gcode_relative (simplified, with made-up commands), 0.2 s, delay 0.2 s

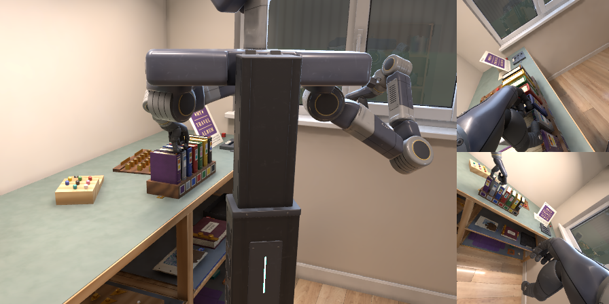R 323 -416 290, 14 0 -99, 78 62 11, 50, tips 15 14 124, 21 79 125, 4 79 125, -13 80 122, -27 82 109. L 452 169 158, -6 -13 -99, -87 48 -1, 14, tips 17 -26 106, 17 -68 108, 6 -43 74, -10 -40 66, -21 -39 60. Base. Camera -1059 224 590, 95 -14 -28, -14 -99 2

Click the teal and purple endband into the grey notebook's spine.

T1 G91 G1 X0.0 Y0.0 Z0.0 A0.0 B0.0 C0.0 S49.9
T2 G91 G1 X1.3 Y1.7 Z1.4 A6.9 B-2.9 C-1.7 S10.7
T2 M100 (thumb) 0.2 -4.2 -0.6
T2 M100 (index) 0.0 4.8 0.0
